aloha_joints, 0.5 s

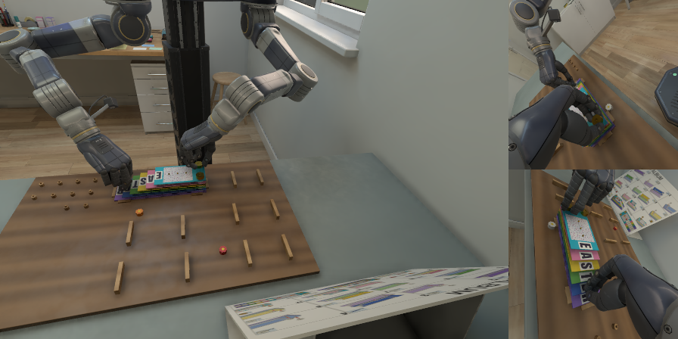R joints 95 75 -101 106 89 -49 -29, 407 -335 837, 1 0 -100, 82 57 1, 0, tips 14 39 124, 23 47 124, 6 49 125, -10 41 60, -21 40 55. L joints -3 69 -69 61 93 -77 -61, 436 -141 870, 0 -1 -100, 46 89 0, 10, tips 19 -33 124, 25 -59 126, 5 -57 124, -10 -43 56, -22 -42 51. Torso joints 527. Base. Camera 1000 -305 1311, -67 41 -62, 47 88 8
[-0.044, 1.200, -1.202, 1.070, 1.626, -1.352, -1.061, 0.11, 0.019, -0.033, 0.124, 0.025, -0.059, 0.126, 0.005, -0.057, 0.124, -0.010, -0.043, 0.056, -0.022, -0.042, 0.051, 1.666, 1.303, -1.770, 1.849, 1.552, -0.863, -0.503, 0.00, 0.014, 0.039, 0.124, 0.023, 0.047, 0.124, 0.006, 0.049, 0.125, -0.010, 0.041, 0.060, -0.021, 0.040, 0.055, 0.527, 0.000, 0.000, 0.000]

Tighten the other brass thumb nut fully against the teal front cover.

[-0.134, 1.238, -1.175, 0.908, 1.689, -1.490, -1.317, 0.00, 0.010, -0.057, 0.114, 0.021, -0.042, 0.119, 0.005, -0.048, 0.120, -0.011, -0.043, 0.055, -0.021, -0.042, 0.051, 1.665, 1.300, -1.779, 1.847, 1.542, -0.860, -0.501, 0.00, 0.015, 0.043, 0.123, 0.024, 0.050, 0.125, 0.006, 0.048, 0.124, -0.010, 0.041, 0.060, -0.021, 0.040, 0.055, 0.526, 0.000, 0.000, 0.000]
